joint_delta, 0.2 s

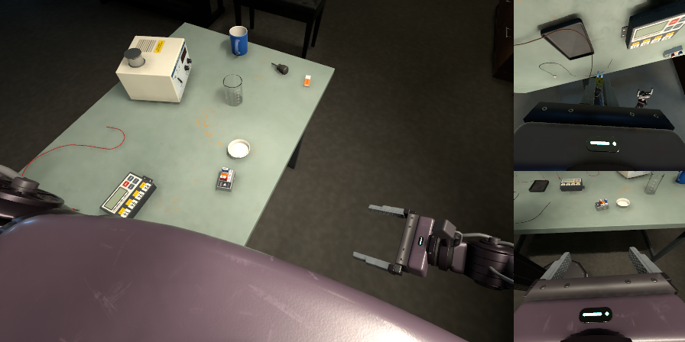R joints 57 80 -99 116 -19 25 -147, 359 -148 974, 12 83 -54, 99 -9 8, 110. L joints 18 88 -109 44 36 97 12, 101 618 956, -9 -78 -62, 92 -31 26, 15. Torso joints 850. Base. Camera 114 26 1544, 46 18 -87, 37 -93 0

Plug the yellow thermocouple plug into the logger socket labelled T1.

L534483488528623485701485 B500500500
